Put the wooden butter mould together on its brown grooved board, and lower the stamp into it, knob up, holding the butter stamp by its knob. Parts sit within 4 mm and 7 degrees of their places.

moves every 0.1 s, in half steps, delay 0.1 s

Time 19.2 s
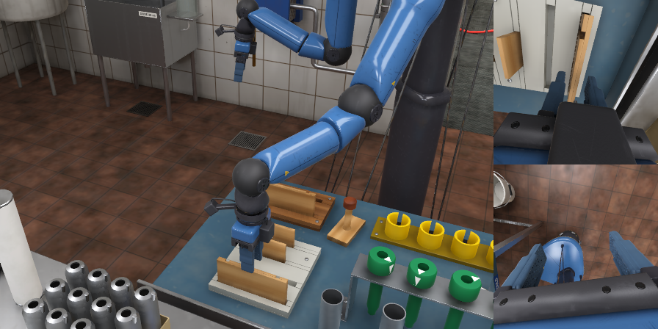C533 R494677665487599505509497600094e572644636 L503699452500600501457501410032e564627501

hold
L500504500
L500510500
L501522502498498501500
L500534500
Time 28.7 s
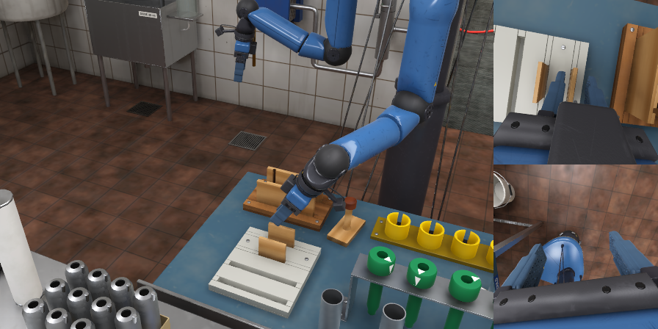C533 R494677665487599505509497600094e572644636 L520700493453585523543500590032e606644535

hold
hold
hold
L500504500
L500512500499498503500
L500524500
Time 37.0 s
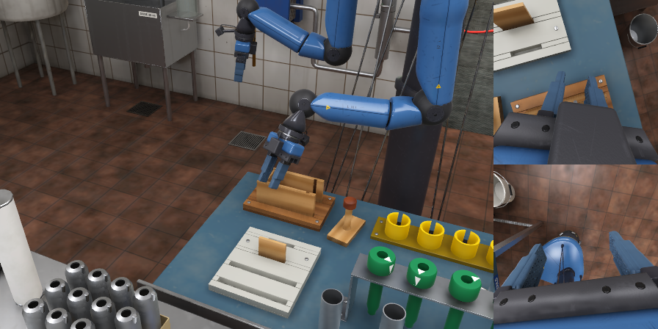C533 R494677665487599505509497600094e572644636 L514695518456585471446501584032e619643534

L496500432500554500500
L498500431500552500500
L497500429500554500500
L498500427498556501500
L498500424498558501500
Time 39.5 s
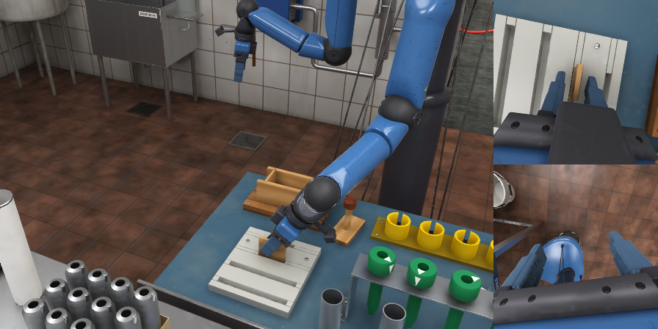C533 R494677665487599505509497600094e572644636 L513712480452585522543500590032e594642523

hold
hold
hold
hold
hold
hold
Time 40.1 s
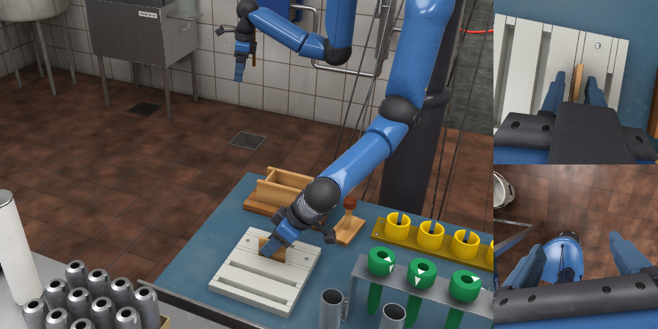C533 R494677665487599505509497600094e572644636 L513713480452585522543501590023e594642523

hold
hold
hold
L500494500
L501484502
L501460502
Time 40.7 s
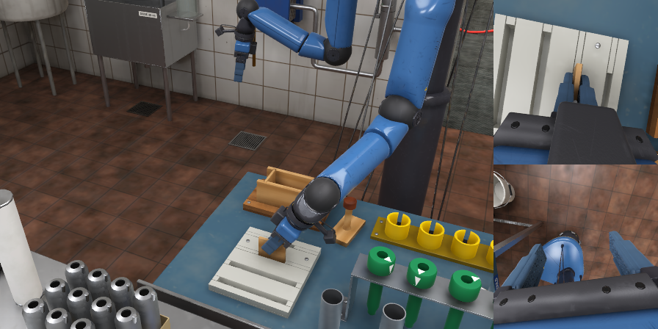C533 R494677665487599505509497600094e572644636 L513712480452585522543501590011e595642524

L501432502
L504412507500494500500
L508406516501484497500
L517422532501470497500
L526444547499456498500
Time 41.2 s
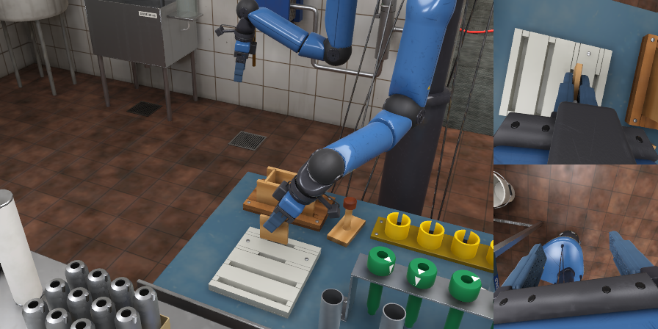C533 R494677665487599505509497600094e572644636 L515691482451586517534501594011e601644531

L534468559499446498500
L538488566501440497500
L539498565502438499500
L540502562502438499500
L539502561501440497500
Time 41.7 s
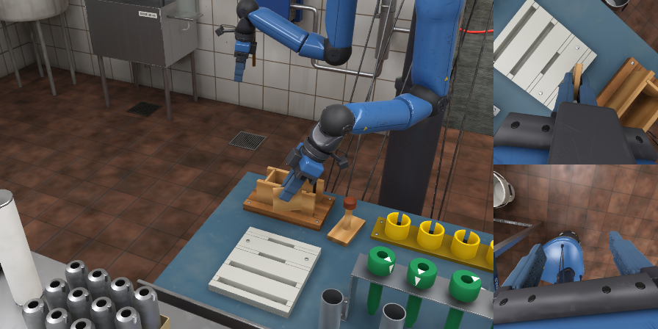C533 R494677665487599505509497600094e572644636 L524685497451587492486501599011e620642544

L539502561501440497500
L541502560503440498500
L541502560504442500500
L539500561503442498500
L539500561503442498500
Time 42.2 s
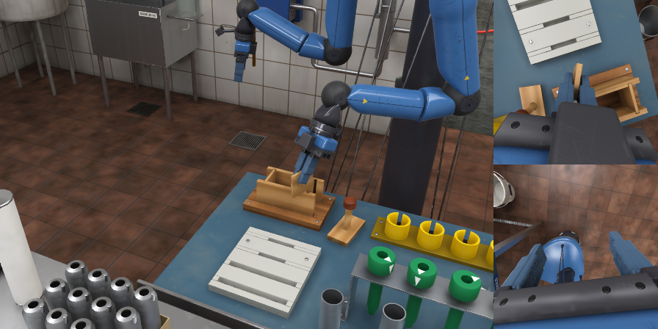C533 R494677665487599505509497600094e572644636 L536686516466588467431501573011e636638532

L536502555503448498500
L527508540503462498500
L516512526502476499500
L507516512502488499500
L504514502
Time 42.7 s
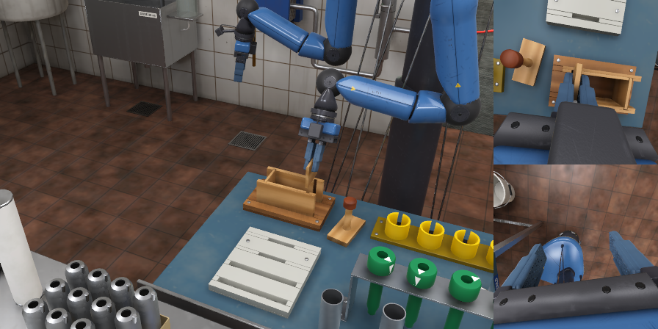C533 R494677665487599505509497600094e572644636 L543687527480588458410501543011e630640526

hold
L501502502
hold
hold
L500500500
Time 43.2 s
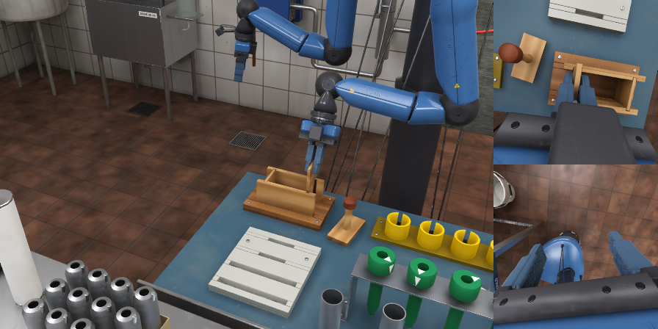C533 R494677665487599505509497600094e572644636 L544689527481589458410501543011e631640526

L500502500501502497500
L500506500
L500510500
L499510498
L498510497
L499510498498500501500
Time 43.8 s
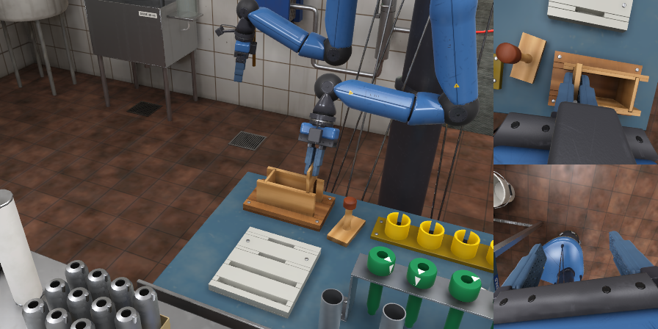C533 R494677665487599505509497600094e572644636 L543691527482589459410502544011e630640526

L499510498
L500508500497500502500
L501508502495500503500
hold
hold
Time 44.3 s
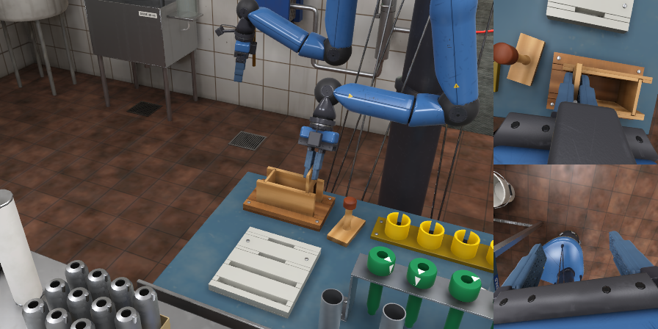C533 R494677665487599505509497600094e572644636 L543694527480588456410501544011e630640526

hold
L502510503497500502500
L503522505492500502500
L502534503492500502500
L501544502
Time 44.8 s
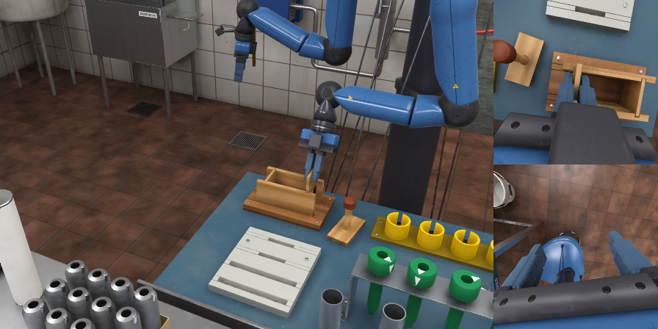C533 R494677665487599505509497600094e572644636 L544696527479586453410502543011e630640524

L500546500498500501500
L500542500
L501530502
L501520502500500500521
hold
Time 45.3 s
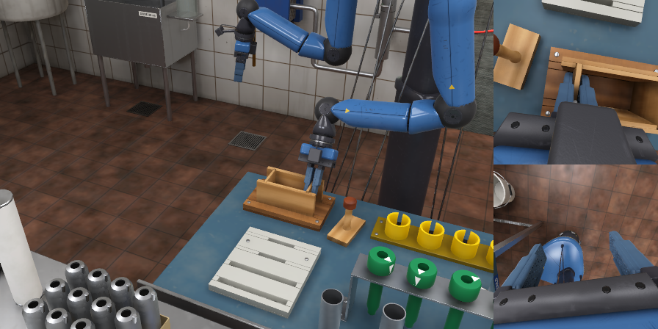C533 R494677665487599505509497600094e572644636 L544708527478585451410502543011e628640525

L500502500
hold
hold
hold
hold
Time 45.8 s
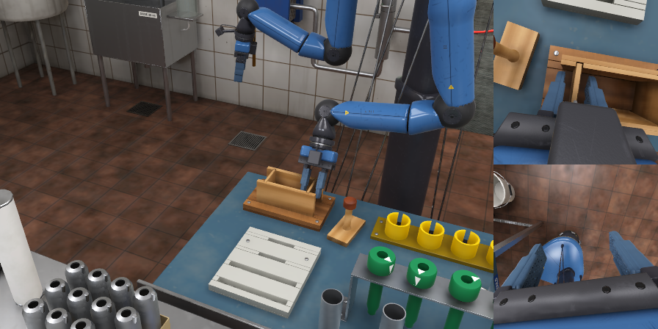C533 R494677665487599505509497600094e572644636 L544709528478585451410502543032e627640525

hold
L500490500
L502476499500500500526
L509452492500494500500
L521430480500486500500
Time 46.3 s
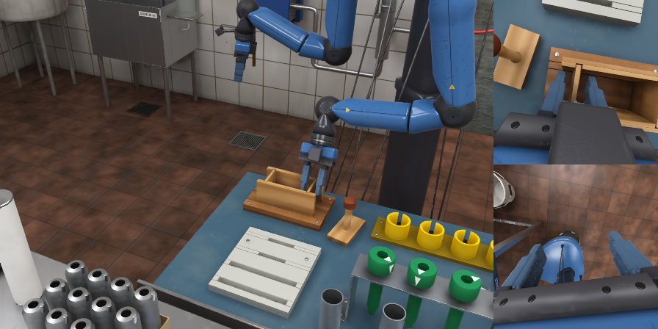C533 R494677665487599505509497600094e572644636 L544705527479585451410502543032e628640524

L543428460498472501500
L566440439497458502500
L579464429495452503500
L580486428495450503500
L564500443494458501500
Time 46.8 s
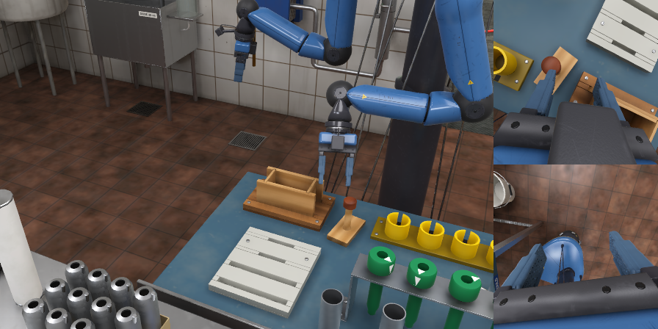C533 R494677665487599505509497600094e572644636 L560690513495584445401501510058e639637525

L543508462496472500500
L523512479497486499500
L508514493
L502510499500498500500
hold
